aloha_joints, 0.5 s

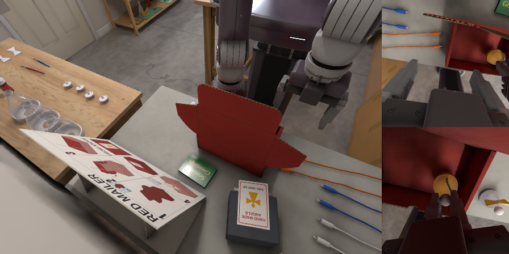R joints -26 35 29 103 0 14 0, 374 -35 117, 0 0 -100, 44 -90 0, 19. L joints -7 17 19 115 0 28 7, 388 149 236, 0 0 -100, 0 -100 0, 94. Torso joints 850. Base. Camera 759 118 615, -47 -37 -80, -52 85 -8
[-0.122, 0.301, 0.335, 2.012, 0.000, 0.492, 0.122, 1.00, -0.457, 0.604, 0.498, 1.790, -0.001, 0.249, -0.001, 0.21, 0.850, 0.000, 0.000, 0.000]

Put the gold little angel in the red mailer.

[-0.122, 0.300, 0.336, 2.013, 0.001, 0.492, 0.121, 1.00, -0.459, 0.707, 0.531, 1.725, -0.003, 0.172, 0.003, 0.10, 0.850, 0.000, 0.000, 0.000]
